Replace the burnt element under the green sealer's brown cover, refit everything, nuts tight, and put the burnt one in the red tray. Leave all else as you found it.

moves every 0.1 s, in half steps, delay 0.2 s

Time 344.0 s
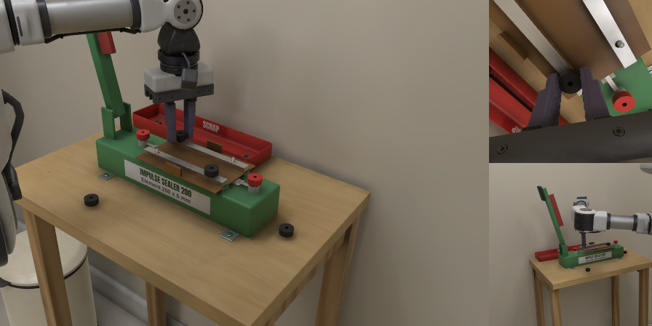C529 R478598447501600501410501457022e400544399

R502502499500594500500
R500502500500558500500
R500502500500520500500
hold
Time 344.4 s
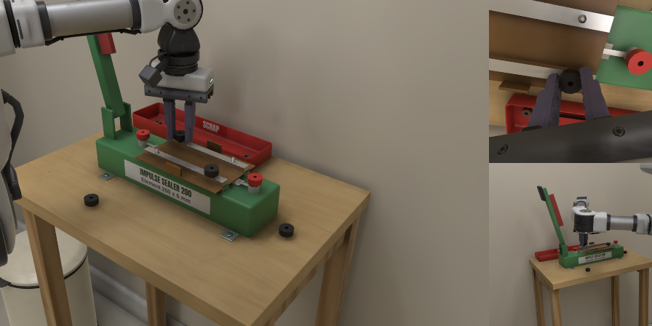C529 R478598447501600501403501525022e400545399

hold
R502502499500500500510
R502502499500500500509
hold
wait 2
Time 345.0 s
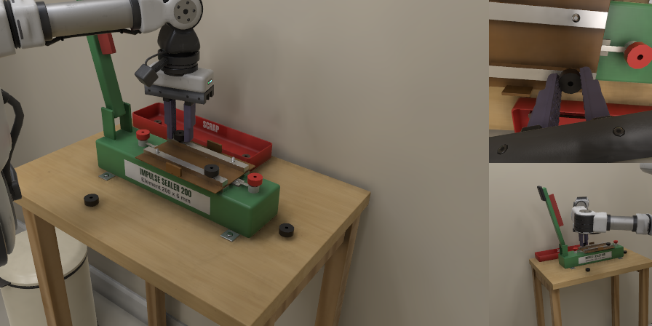C529 R478598447501600501404500530022e400545399

hold
R498500501500476500500
R498500501500436500500
R500498500500408500500
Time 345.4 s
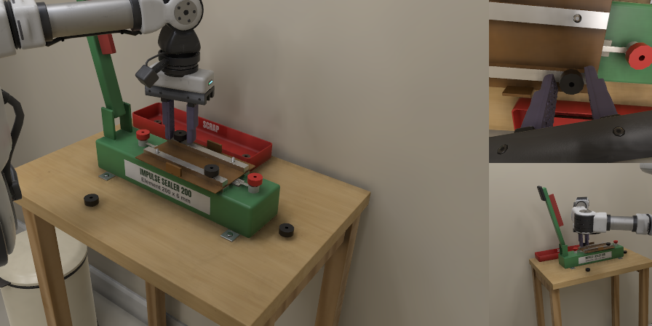C529 R478598447501600501404501527031e400545399

R500498500500398500500
R501500502500398500500
R500502500500398500500
R500500500500398500500e500498500
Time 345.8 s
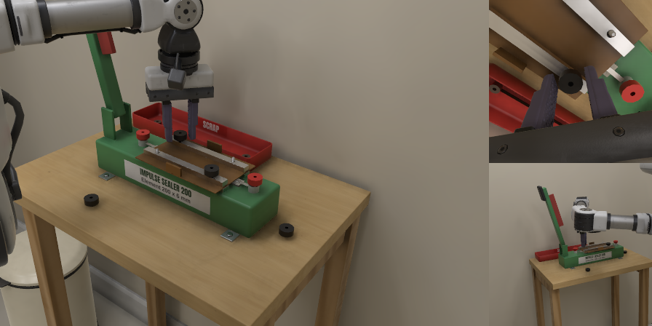C529 R478598447501600501408501460031e400543399

R500500500500398500500
R500500500500398500500
R500500500500396500500
R500500500500396500500
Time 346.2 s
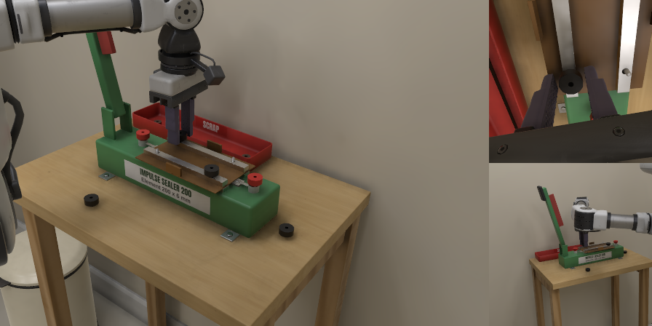C529 R478598447501600500462501408031e400542399

R500500500500398500500
R500500500500398500500
R500500500500398500500
R500500500501398502500
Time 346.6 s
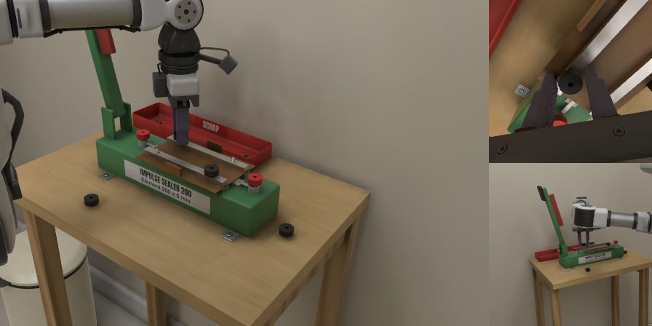C529 R478598447501600500537500407031e400540398

R500500500501398502500
R500500500500398500500
R500500500500398500500e499494498
R500500500500398500500
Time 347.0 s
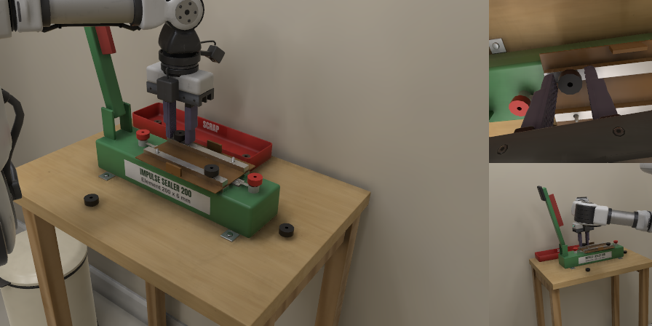C529 R478598447500600500592500460031e401536398

R500500500500398500500
R500500500500398500500
R500500500500398500500
R500500500500398500500
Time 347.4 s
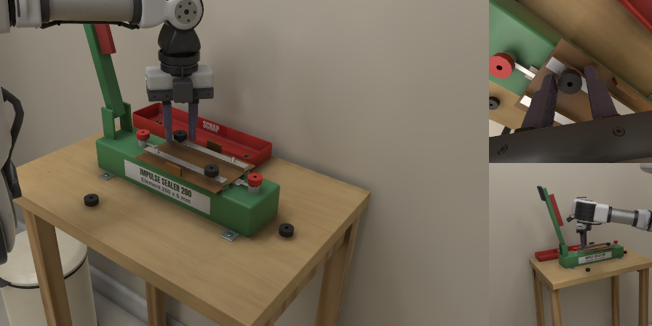C529 R478598447501600500594499535031e401534398

R499500498500398500500
R500498500500420500500
R500500500500462500500
R500500500500490500500
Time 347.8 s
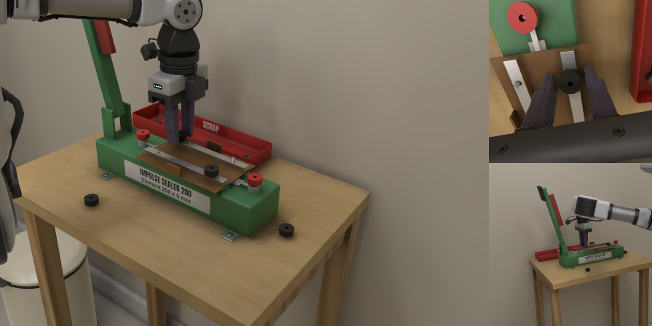C529 R478598447501600500544499590031e401530397

hold
R500500500500500500469
hold
hold
hold
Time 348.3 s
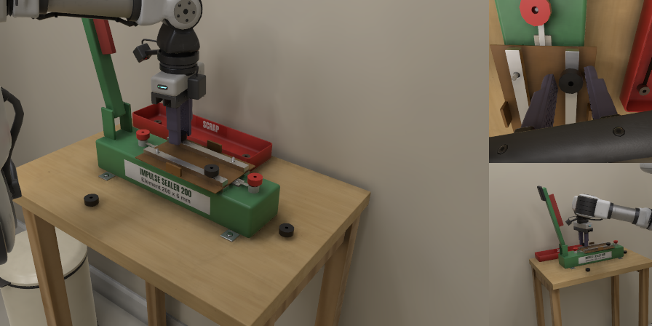C529 R478598447501600500535499594031e402529397

hold
hold
R500500500500524500500
R500500500500566500500
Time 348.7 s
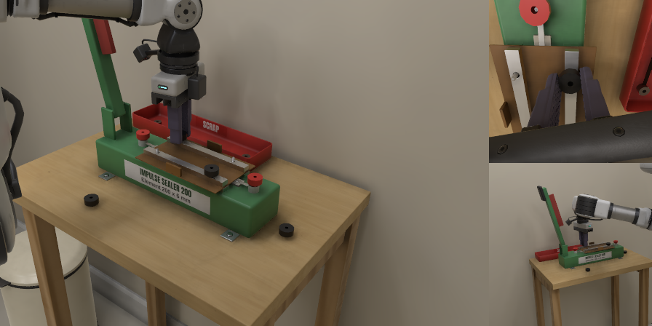C529 R478598447501600500535499594022e402529397

R500500500500592500500
R500500500500600500500
R500500500500602500500
R500500500500602500500
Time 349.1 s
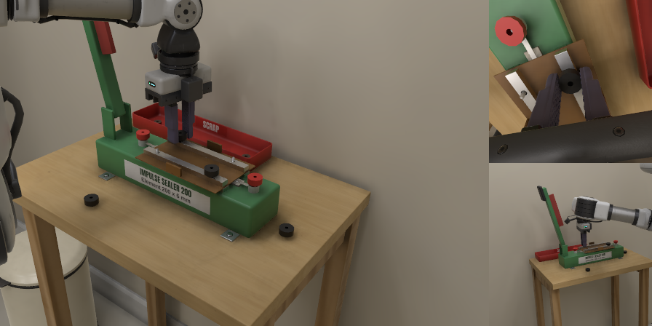C529 R478598447501600500570499571022e401531397

R500500500500602500500e498522504
R500500500500604500500
R500500500500604500500
R500500500500602500500
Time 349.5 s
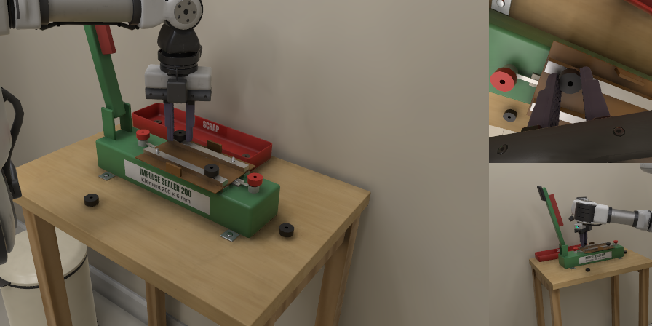C529 R478598447501600500600499493022e401535398

R501500502500602500500
R501500502500602500500
R501500502500602500500
R500500500499602498500
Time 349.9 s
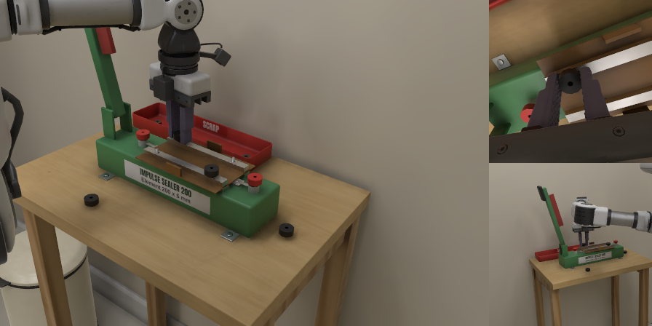C529 R478598447500600500566500425022e400538398

R500500500499602498500
R502500499500602500500
R502500499500604500500
R502500499499604498500
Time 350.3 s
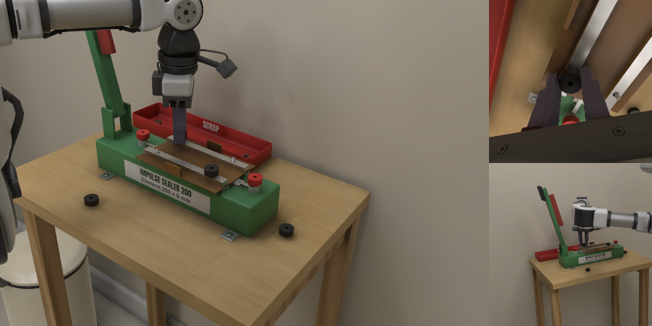C529 R478598447500600501495501400022e400540398

R502500499499602498500e498518501
R502500499500602500500
R502500499500602500500
R502500499500602500500
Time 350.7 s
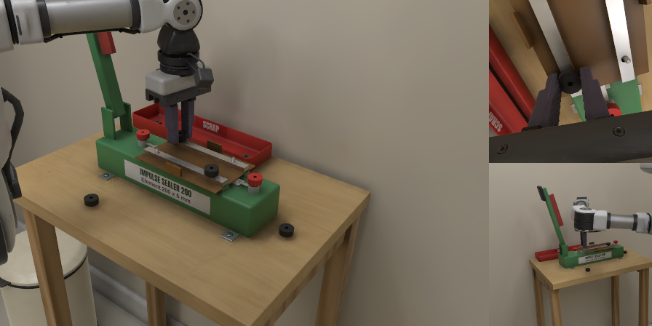C529 R478598447501600501433501425022e400543399

R502500499500604500500
R502500499500604500500
R502500499500580500500
R502500499500538500500
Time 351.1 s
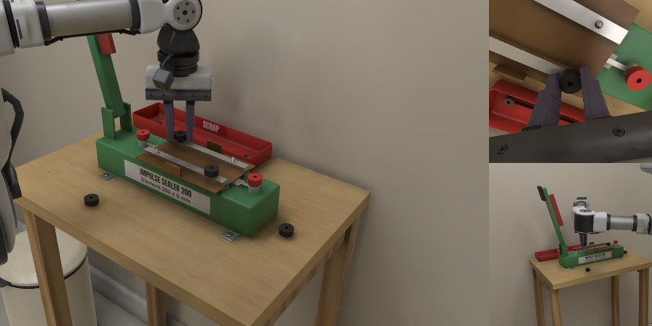C529 R478598447501600501400501503022e400545399

hold
hold
R502500499500500500510
R502500499500500500509
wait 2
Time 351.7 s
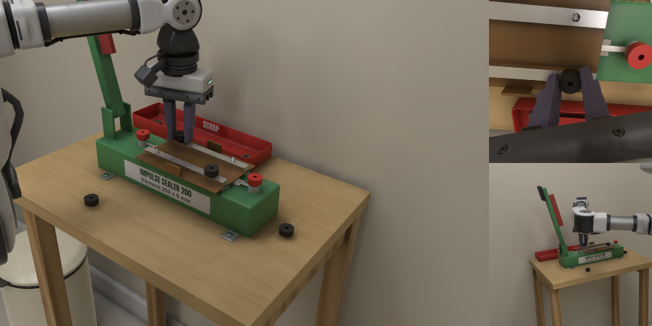C529 R478598447501600501405501530022e400545399

hold
hold
R498500501500492500500
R498500501500456500500
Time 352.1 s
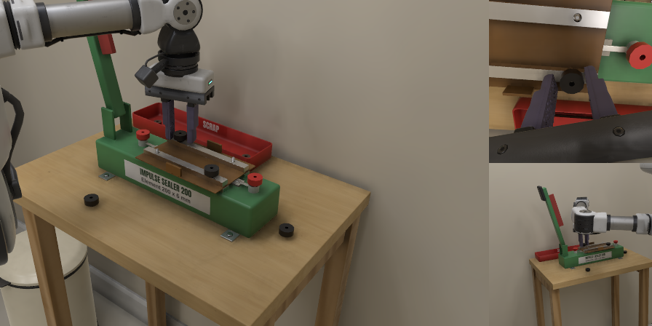C529 R478598447501600501405501530031e400545399

R500500500500418500500
R500500500500400500500
R500500500498398501500
R500500500498398501500e504498502
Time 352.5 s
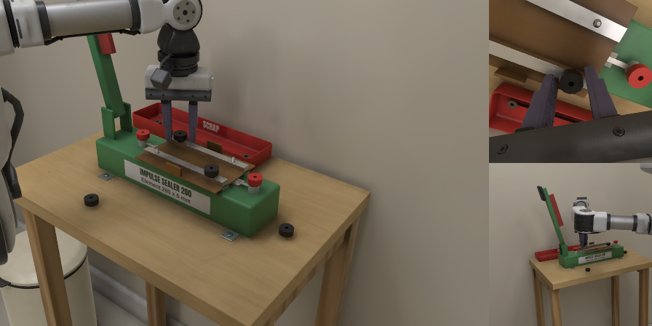C529 R478598447501600501401501488031e400545399

R500500500500398500500
R498500501500398500500
R497500500500398500500
R500500500500398500500
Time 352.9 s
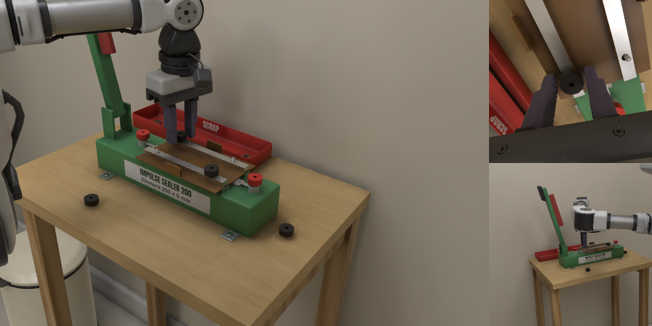C529 R478598447501600501437501422031e400543399

R500500500500398500500
R500500500500398500500
R500500500500398500500
R500500500500398500500
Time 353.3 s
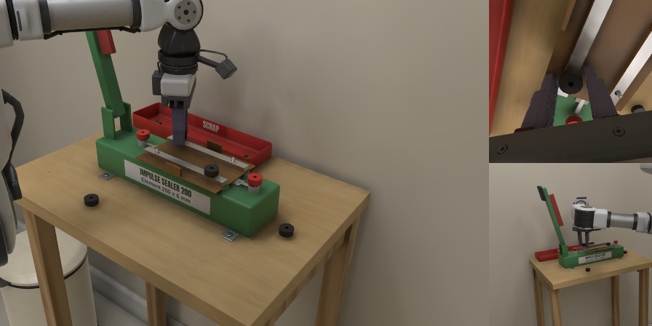C529 R478598447501600500499500400031e400541398

R500500500500396500500
R500500500500396500500e499494498
R500500500500398500500
R500500500500398500500
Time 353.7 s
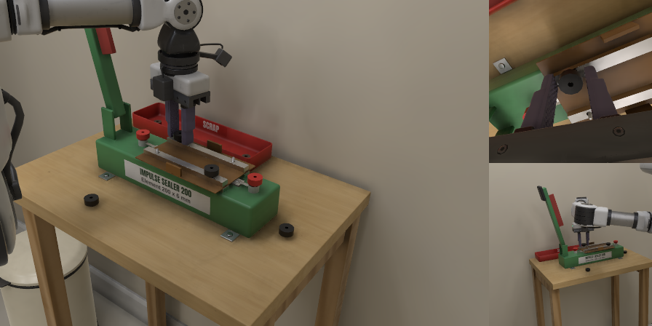C529 R478598447501600500576499436031e400538398

R500500500500398500500
R500498500500398500500
R500500500498398501500
R500500500498398501500
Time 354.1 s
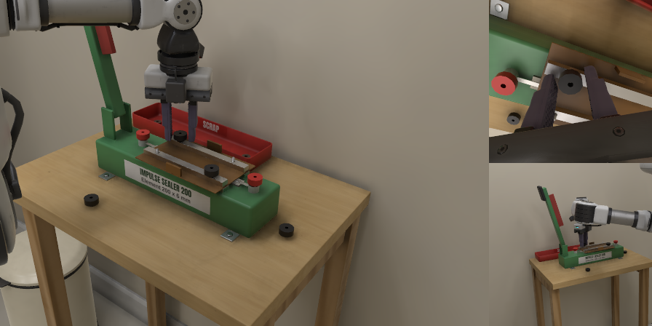C529 R478598447501600500600499507031e400536398

R502500499500398500500
R500500500501398502500
R498500501500404500500
R500500500500440500500e503496500
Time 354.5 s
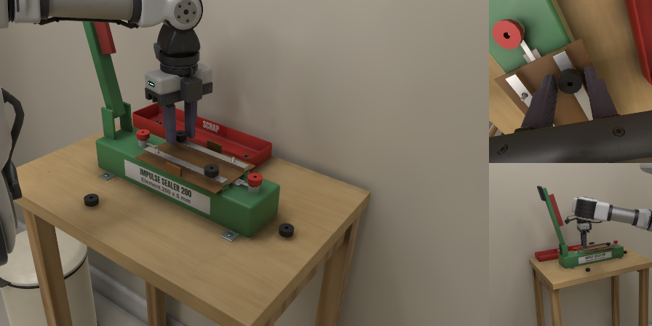C529 R478598447501600500566499575031e401532397

hold
R500500500500498500500
R500500500500500500469
hold
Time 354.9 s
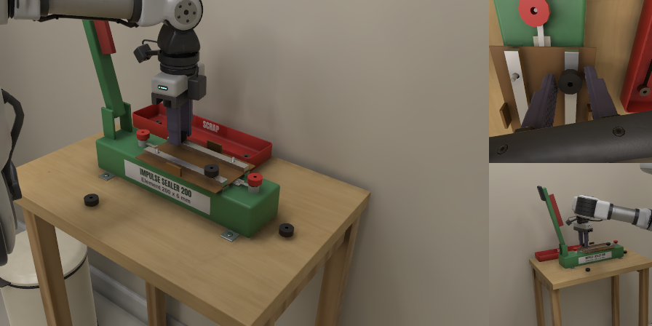C529 R478598447501600500536499593031e402530397

R500500500
hold
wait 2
R500500500500508500500
R500500500500544500500
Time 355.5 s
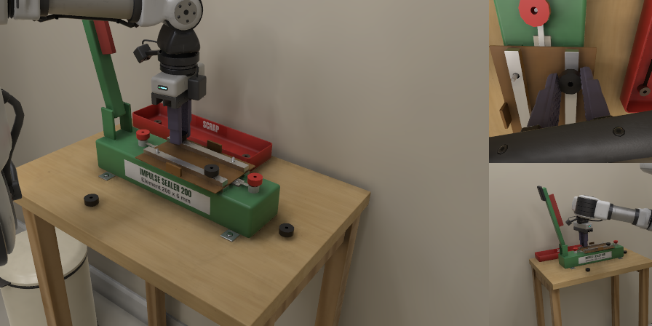C529 R478598447501600500536500593023e402530397

R500500500500582500500
R500500500500598500500
R500500500500600500500
R500500500500602500500
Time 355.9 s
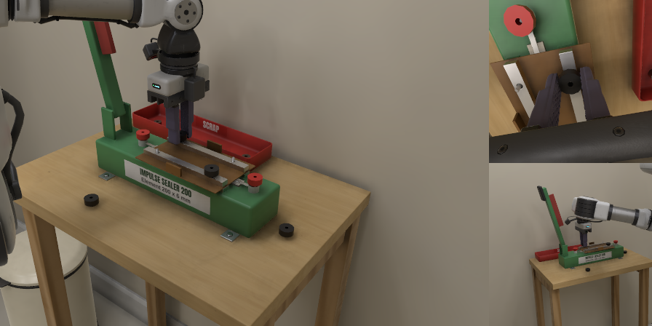C529 R478598447501600500556499583023e401532397

R500500500499602498500
R500500500499602498500
R500500500500602500500
R500500500502602499500
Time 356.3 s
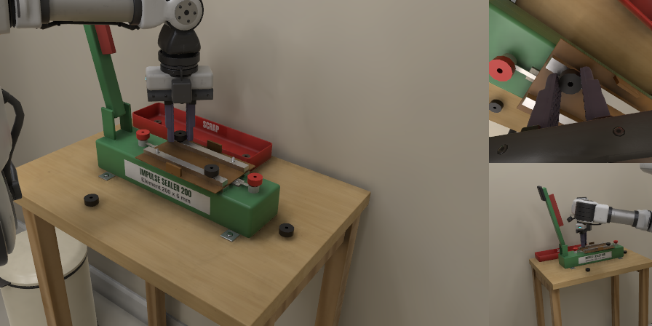C529 R478598447500600500599500512023e401535398

R500500500502602499500
R500500500500604500500
R500500500500604500500e500518503
R500500500500602500500
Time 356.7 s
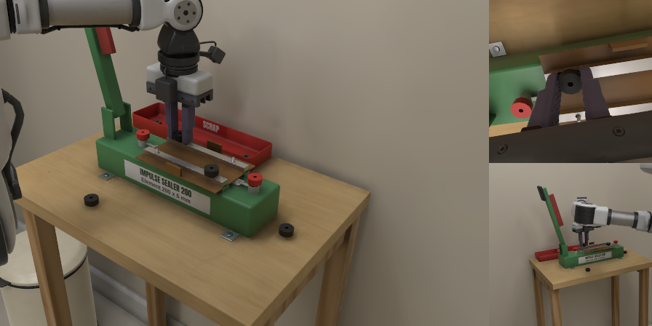C529 R478598447501600501580500440023e400538398

R500500500500602500500
R500500500500602500500
R500500500500602500500
R500500500500602500500
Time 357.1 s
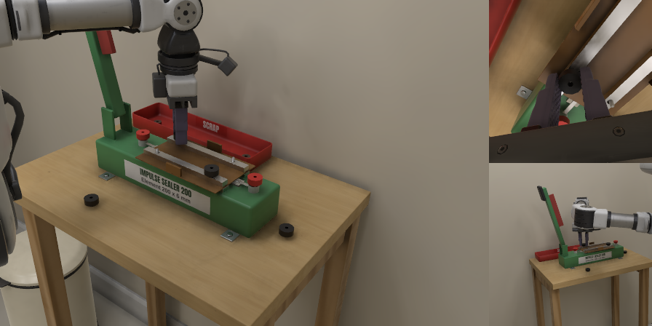C529 R478598447501600501514501401023e400541398

R500500500500602500500
R500500500500602500500
R500500500500602500500
R500500500500602500500
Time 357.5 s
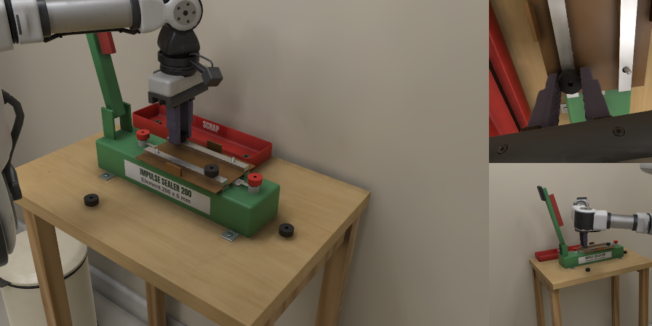C529 R478598447501600501441501419023e400543398

R500500500500596500500
R500500500500560500500
R500500500500522500500
hold
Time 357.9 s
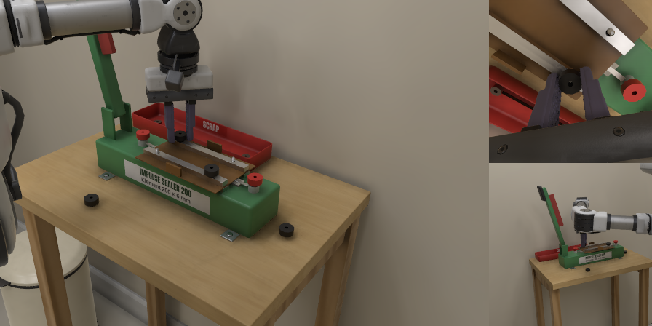C529 R478598447501600501402501481023e400544399

hold
R500500500500500500510
R500500500500500500508
hold
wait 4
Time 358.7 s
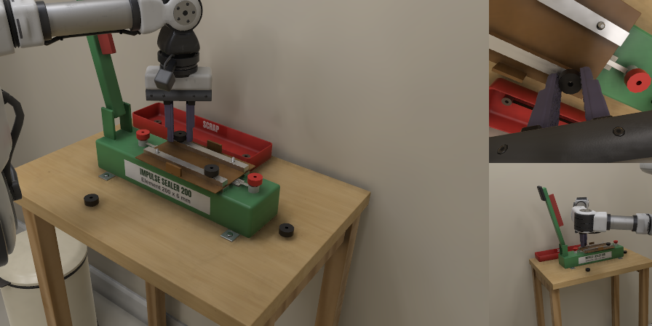C529 R478598447501600501400501491023e400544399

hold
R500500500500492500500
R500500500500456500500
R500500500500418500500e500498500
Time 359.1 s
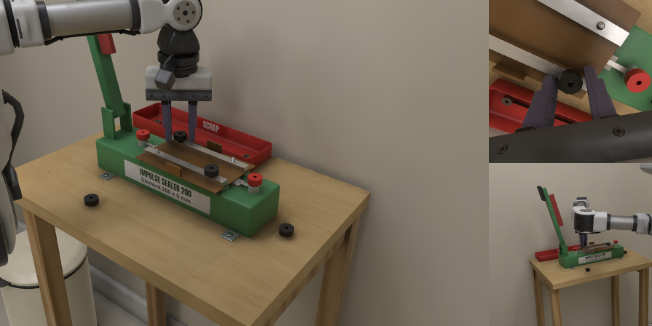C529 R478598447501600501401501490031e400544399

R500500500500402500500
R500500500500400500500
R500500500500398500500
R500498500500398500500
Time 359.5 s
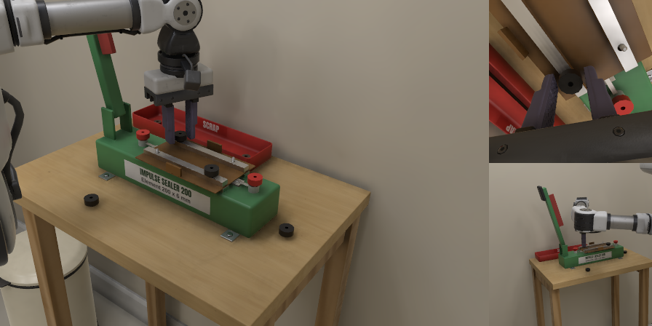C529 R478598447501600501423501436031e400544399

R500498500500398500500
R500500500500398500500
R500502500500398500500e500498500
R500500500500398500500
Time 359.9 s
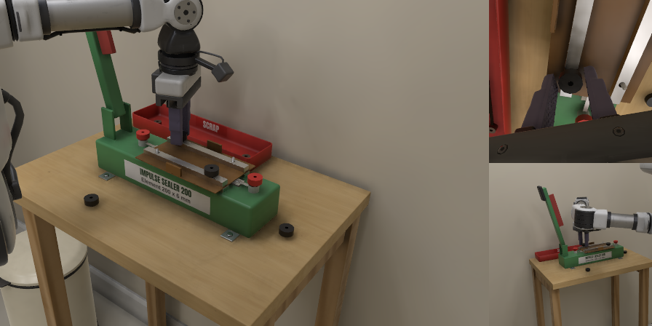C529 R478598447501600501490501401031e400541398

R500500500500398500500
R500500500500398500500
R500500500500398500500
R500500500500398500500
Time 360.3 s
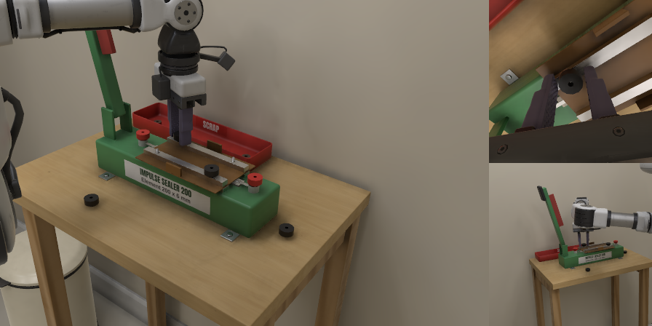C529 R478598447500600500562500422031e400540398

R500500500500398500500
R500500500500398500500
R500498500500398500500
R500500500500398500500
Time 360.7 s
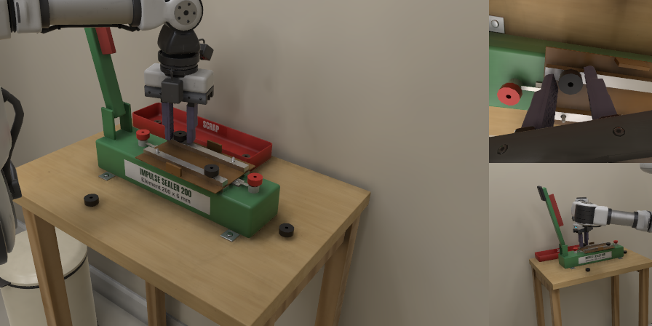C529 R478598447501600500599499487031e401537398

R500500500500398500500
R500500500500404500500
R500500500500440500500
R500500500
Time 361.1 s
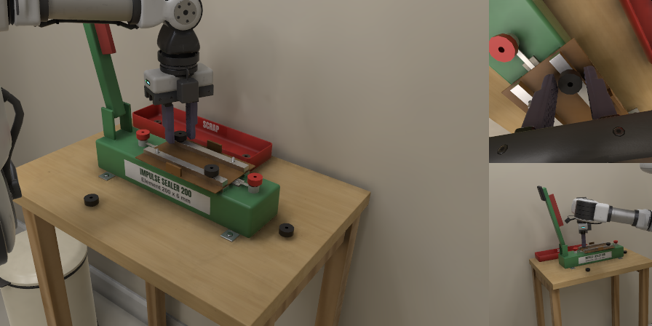C529 R478598447501600500580499560031e401533397

hold
R500500500500500500469
hold
hold
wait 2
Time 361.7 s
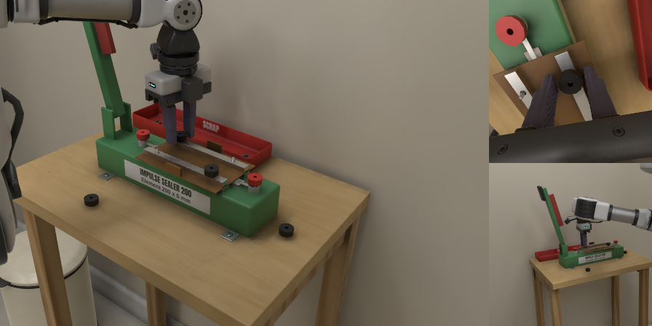C529 R478598447501600500568499573031e401532397

hold
R500500500500508500500
R500500500500544500500
R500500500500580500500e498520504
